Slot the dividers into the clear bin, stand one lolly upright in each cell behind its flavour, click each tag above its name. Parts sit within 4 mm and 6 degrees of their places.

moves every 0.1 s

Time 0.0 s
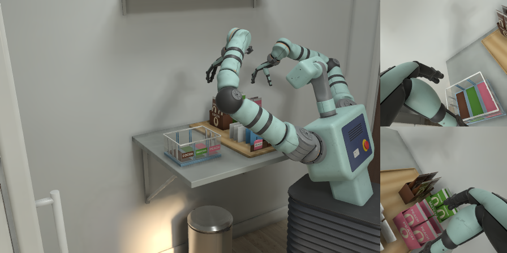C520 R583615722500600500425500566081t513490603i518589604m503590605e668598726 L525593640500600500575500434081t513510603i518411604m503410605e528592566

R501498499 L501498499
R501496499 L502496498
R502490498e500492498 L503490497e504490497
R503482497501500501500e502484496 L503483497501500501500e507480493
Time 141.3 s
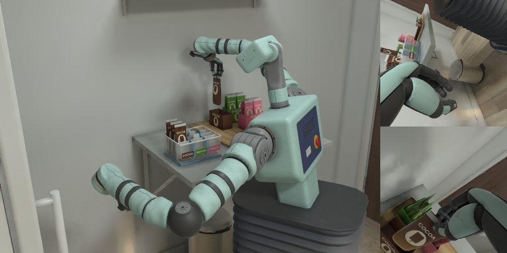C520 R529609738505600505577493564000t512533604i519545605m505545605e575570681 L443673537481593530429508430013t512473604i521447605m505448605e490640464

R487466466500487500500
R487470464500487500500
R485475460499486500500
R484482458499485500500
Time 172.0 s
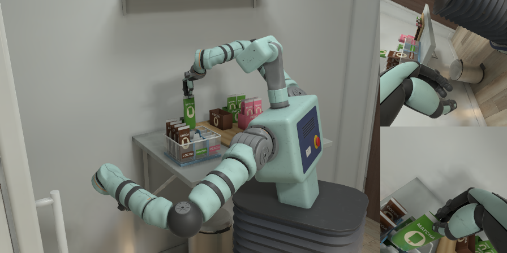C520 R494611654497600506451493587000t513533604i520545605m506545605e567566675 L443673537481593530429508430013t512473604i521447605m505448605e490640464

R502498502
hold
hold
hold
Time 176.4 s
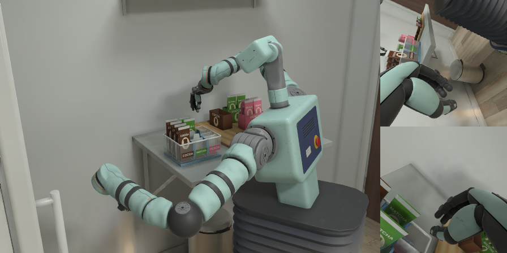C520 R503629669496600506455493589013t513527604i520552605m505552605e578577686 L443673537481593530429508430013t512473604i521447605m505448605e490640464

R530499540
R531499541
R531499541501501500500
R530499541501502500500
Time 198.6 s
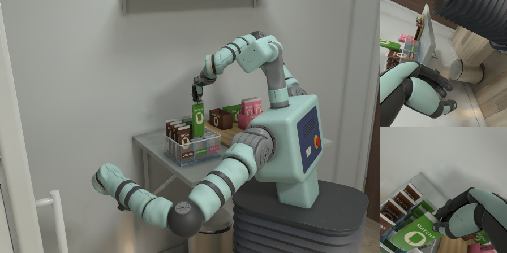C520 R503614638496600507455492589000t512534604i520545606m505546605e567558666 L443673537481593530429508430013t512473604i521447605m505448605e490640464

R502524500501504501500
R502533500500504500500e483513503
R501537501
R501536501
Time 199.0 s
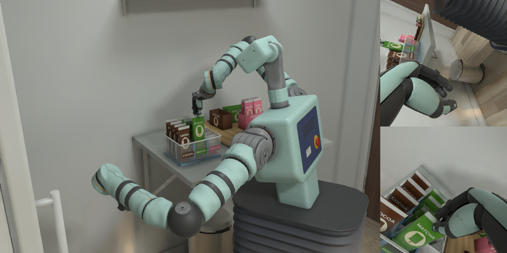C520 R503629638497600507459492591000t513533605i520545606m505545605e561562667 L443673537481593530429508430013t512473604i521447605m505448605e490640464

R502526500
R502515500
R502507500
hold
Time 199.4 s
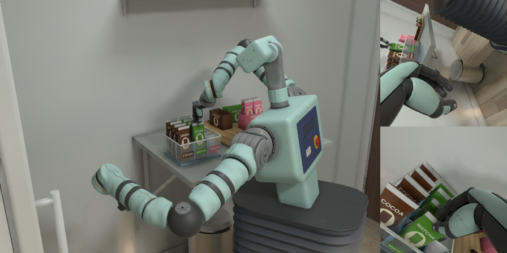C520 R503636638496600507459492591000t513533605i520545606m505545605e557566667 L443673537481593530429508430013t512473604i521447605m505448605e490640464

hold
hold
R502499500500498501500
R502500500500497501500
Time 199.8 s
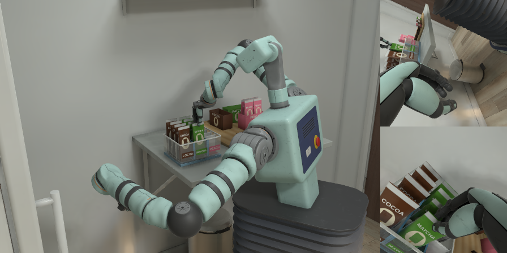C520 R503636638496600507458492590000t513533605i520545606m505545605e557566668 L443673537481593530429508430013t512473604i521447605m505448605e490640464

R502500500500497500500
R502501500500497500500
R502501500
R501501500499499500500t501514494i498492496m500493496
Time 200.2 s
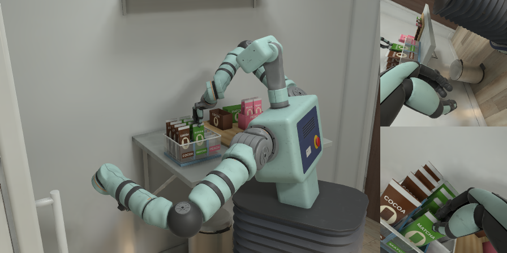C520 R503637638495600507455491589000t513533605i520545606m505545605e557567669 L443673537481593530429508430013t512473604i521447605m505448605e490640464

hold
R502500500500500500500t501511496i498494497m500495497
Rt501504499i499498500m500499500
Rt501500500i500501500m500501500
Rt500499500i500502500m500501500
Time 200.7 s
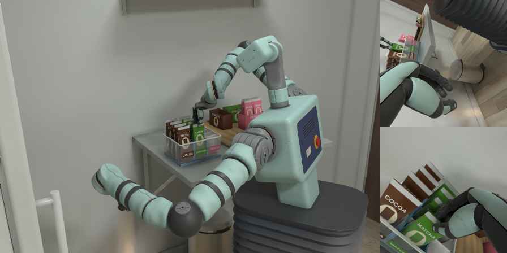C520 R503637638496600507454492588001t513532605i520545606m505546605e558567669 L444673537481593530429508430013t512473604i521447605m505448605e490640464

Rt500498500i500502500m500502500
Rt500498500i500503500m500503500
Rt500495500i500506500m500506500
hold
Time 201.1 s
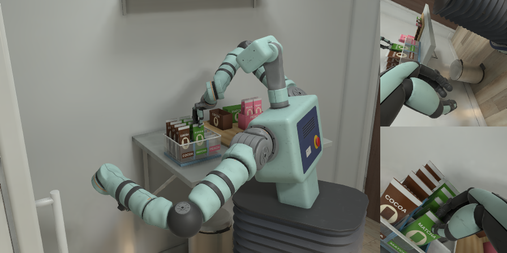C520 R503637638496600507454492589007t513530605i520549605m505549605e557567669 L443673537481593530429508430013t512473604i521447605m505448605e490640464

Rm500503500
hold
hold
hold
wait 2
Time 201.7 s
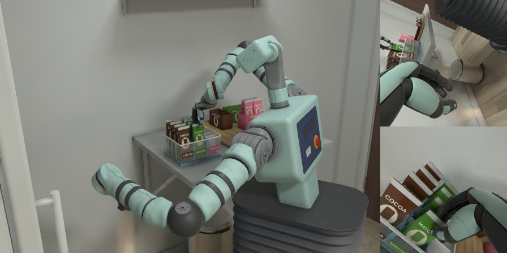C520 R503637638496600507454492589014t513526605i520553605m505552605e557567669 L443673537481593530429508430013t512473604i521447605m505448605e490640464

R502489500
R502479500
R502476500
R501478500
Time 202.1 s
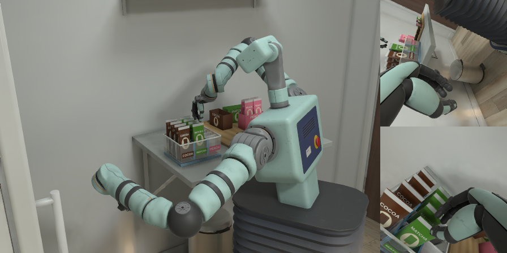C520 R503629638496600507454492589014t513526605i520553605m505552605e561564669 L444673537481593530429508430013t512473604i521447605m505448605e490640464

R501486501
hold
hold
hold
B500500499
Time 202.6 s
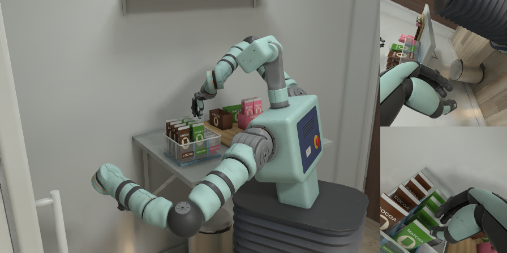C520 R503627638496600507454492589014t513526605i520553605m505552605e562563668 L443673537481593530429508430013t512473604i521447605m505448605e490640464

B498501492
B496501480
B493502465
R503498500 B491503452
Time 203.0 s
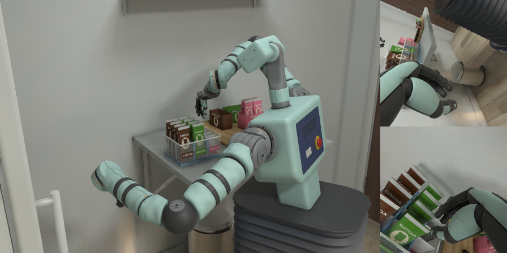C520 R509627641496600507460492591014t513526605i520553605m505552605e570562668 L443673544483593532425508434013t512473604i521447605m505448605e485640469

B489504442
B487504435
B486505430
B486505429
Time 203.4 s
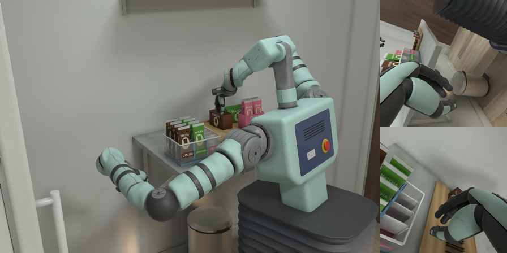C520 R527627649497600508475492597014t513526605i520553605m505552605e595562664 L446673564488593534415508448013t512473604i521447605m505448605e473640485

B486504431
B487504436
B489504444
B491503455
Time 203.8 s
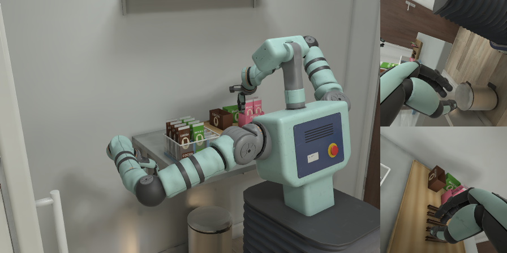C520 R553627654499600508498492600014t513526605i520553605m505552605e619562656 L455673590496593536406508468013t512473604i521447605m505448605e464640504

B494502468
B497501482
hold
hold
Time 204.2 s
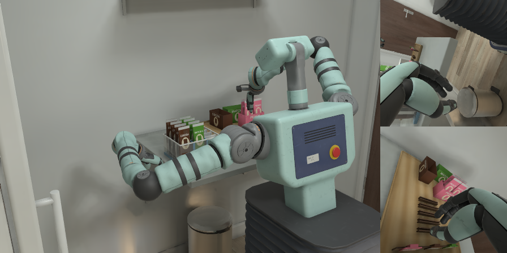C520 R560627655499600508504492600014t513526605i520553605m505552605e626563652 L458673597498593536404508474013t512473604i521447605m505448605e462640511

hold
hold
R503498502
R504499507500499500500
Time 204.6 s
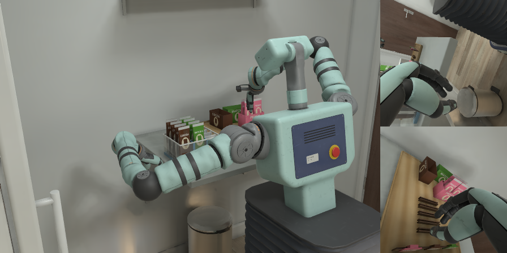C520 R560627655499600508504492600014t513526605i520553605m505552605e627563652 L458673597498593536404508474013t512473604i521447605m505448605e462640511

R505499514500497500500
R506499521500496500500
R509499528500495500500
R511498534500493500500
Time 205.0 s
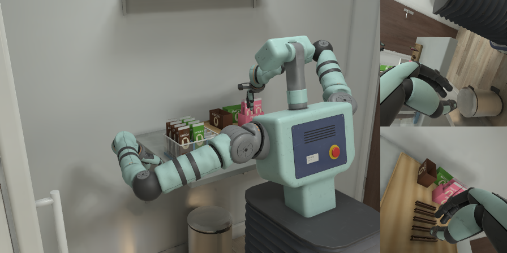C520 R561627665500600508498492600014t513526605i520553605m505552605e633568656 L458673597498593536404508474013t512473604i521447605m505448605e462640511

R512498540500492501500
R513499544501491501500
R513499546501491500500
R513499547500491500500
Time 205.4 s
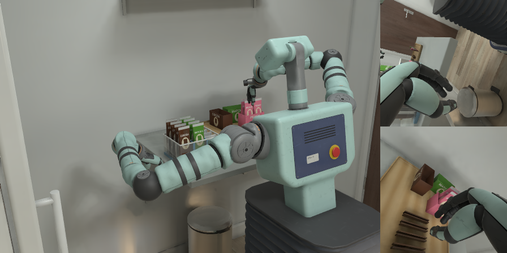C520 R566627684498600507485493599014t513526605i520553605m505552605e645579661 L458673597498593536404508474013t512473604i521447605m505448605e462640511

R513499547500491500500
R513498547501491500500
R513498547501491501500
R513499546501491501500
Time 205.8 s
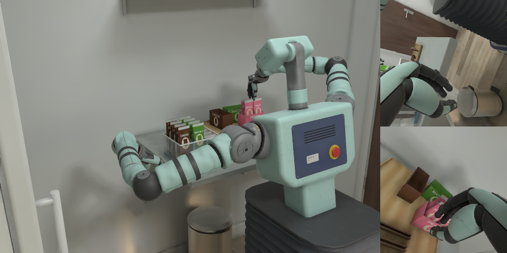C520 R570627706498600506471493596014t513526605i520553605m505552605e652587663 L458673597498593536404508474013t512473604i521447605m505448605e462640511

R513499547501491500500
R513498547500491500500
R512499545500491501500
R510500541501491501500
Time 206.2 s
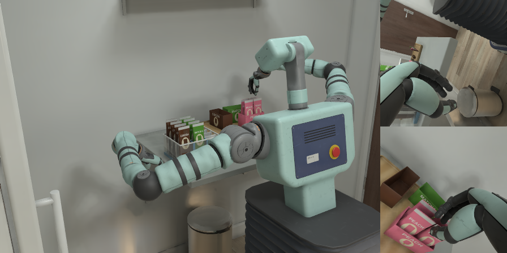C520 R575627727497600505458494591014t513526605i520553605m505552605e651593665 L458673597498593536404508474013t512473604i521447605m505448605e462640511

R509503535501493501500
R507508529501495501500
R505511522501496500500
R504511515501497500500
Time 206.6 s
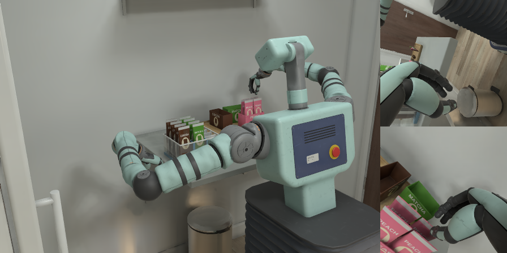C520 R578631741497600506450494587014t513526605i520553605m505552605e645598668 L458673597498593536404508474013t512473604i521447605m505448605e462640511

R502507507
hold
hold
hold
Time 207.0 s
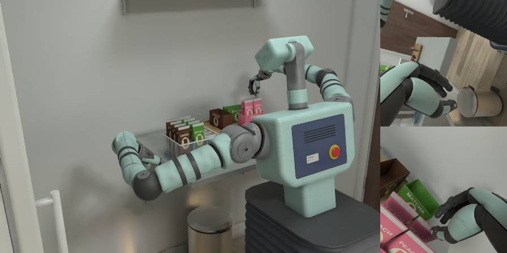C520 R578633743497600506449493586014t513526605i520553605m505552605e644600668 L458673597498593536404508474013t512473604i521447605m505448605e462640511

hold
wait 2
R501498498
hold
hold
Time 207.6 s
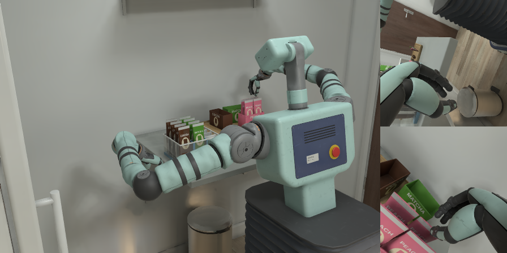C520 R578633743497600506449493586014t513526605i520553605m505552605e645599668 L458673597498593536404508474013t512473604i521447605m505448605e462640511

hold
R501505498500499500500
R501511498t500504500i500497500m500498500
R501512499500499501500t500506500i500495500m500496500
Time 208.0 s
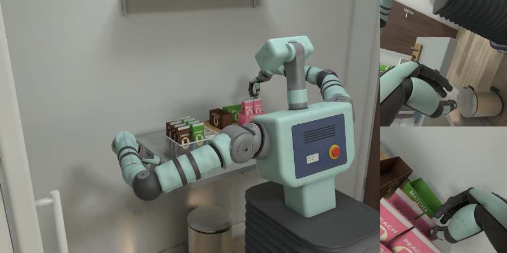C520 R578637742496600506448493585011t513528605i520551605m505551605e645601668 L458673597498593536404508474013t512473604i521447605m505448605e462640511

R501509499i500495500m500496500
R501505499t500506500i500494500m500496500
Rt500505500i500494500m500496500
Rt500505500i500494500m500496501
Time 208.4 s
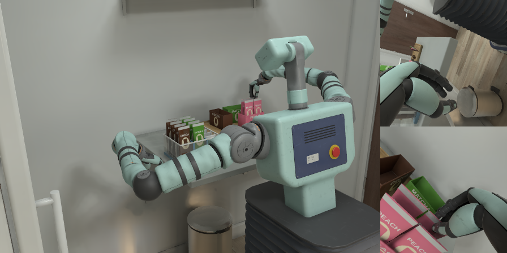C520 R578639742496600506448493585002t513533605i521546606m506547605e646602669 L458673597498593536404508474013t512473604i521447605m505448605e462640511

Rt500500499i499500499m500495500
Rt501508497i498496498m500498498
Rt502514495i498494497m499496497
Rt502519493i498492497m499495496
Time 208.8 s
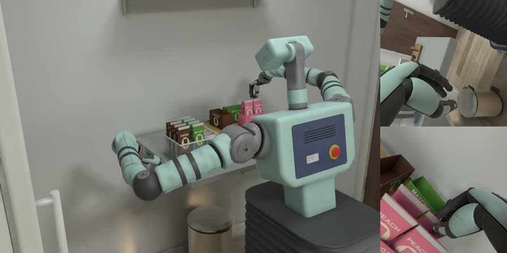C520 R578639742496600506448493585000t513534605i520545606m505546605e646602669 L458673597498593536404508474013t512473604i521447605m505448605e462640511

hold
R501496498t502516494
R501491498i498491497
R501480499
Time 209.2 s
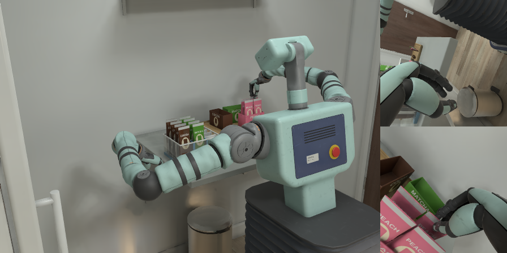C520 R578637742496600506448493585000t512534605i520545606m505546605e646602668 L458673597498593536404508474013t512473604i521447605m505448605e462640511

R501469499
R501460499
R501452499e485478498
R501448498e483478497
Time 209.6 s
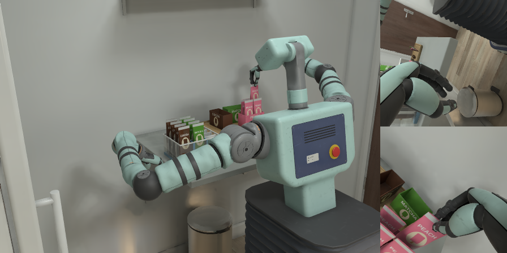C520 R578618742496600506448493585000t512534605i520545606m505546605e642594668 L458673597498593536404508474013t512473604i521447605m505448605e462640511

R501447498e479480498
R499448498e473480496
R496449495e469478495
R492454490e470478493
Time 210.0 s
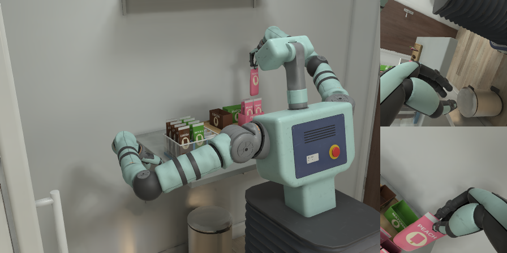C520 R577596741495600505448493585000t512534605i520545606m505546605e632585665 L458673597498593536404508474013t512473604i521447605m505448605e462640511

R487462485e474479492
R481472480
R475484475
R470492470500501500500
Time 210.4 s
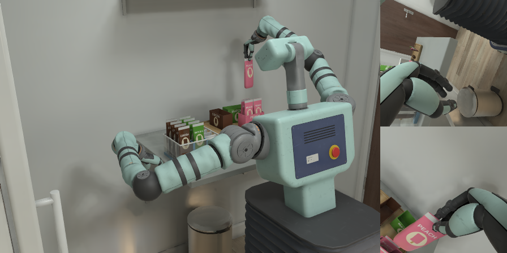C520 R567586731496600506448493585000t512534605i520545606m505546605e626578662 L458673597498593536404508474013t512473604i521447605m505448605e462640511

R467496467
R464499465
R463499465
R464498465
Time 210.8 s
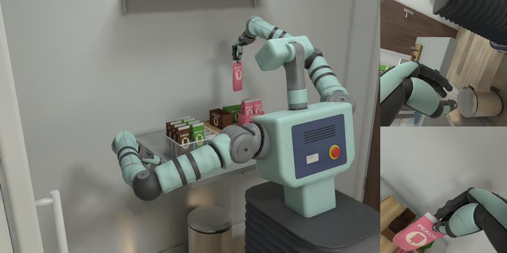C520 R551586716496600506449493586000t512534605i520545606m505546605e624575660 L458673597498593536404508474013t512473604i521447605m505448605e462640511

R464499465500501500500
R464499465
R464498465e476491490
R464498465499500501500
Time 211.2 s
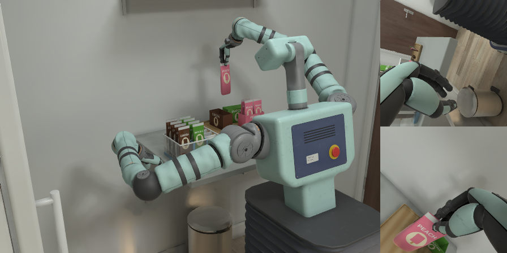C520 R534586700497600506450493586000t512534605i520545606m505546605e616572657 L458673597498593536404508474013t512473604i521447605m505448605e462640511

R465499465499501501500
R465502466
R465507467
R467515469
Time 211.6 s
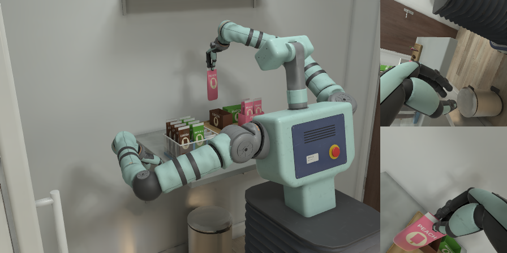C520 R518589684496600506451493587000t512534605i520545606m505546605e604569651 L458673597498593536404508474013t512473604i521447605m505448605e462640511

R471524472500501500500
R475531474
R479536478
R483535482
